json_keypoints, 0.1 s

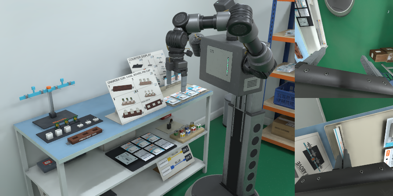R -106 -817 862, 1 -1 -100, -30 95 -1, 1. L 545 204 1232, 0 0 -100, 0 100 0, 110. Base. Camera 1253 1312 1703, -42 -83 -38, -89 46 -2
{"right": {"points": [-106.8, -815.6, 982.2, -102.6, -826.5, 862.3, -108.9, -806.5, 862.1]}, "left": {"points": [545.2, 203.6, 1352.2, 545.1, 268.6, 1232.2, 545.1, 138.6, 1232.2]}, "base": [0.0, 0.0, 0.000]}

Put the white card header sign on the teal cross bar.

{"right": {"points": [-105.3, -814.0, 993.0, -101.2, -824.5, 873.1, -107.3, -805.5, 872.9]}, "left": {"points": [545.2, 204.0, 1352.1, 545.2, 269.0, 1232.1, 545.2, 139.0, 1232.1]}, "base": [-0.1, 0.0, 0.000]}
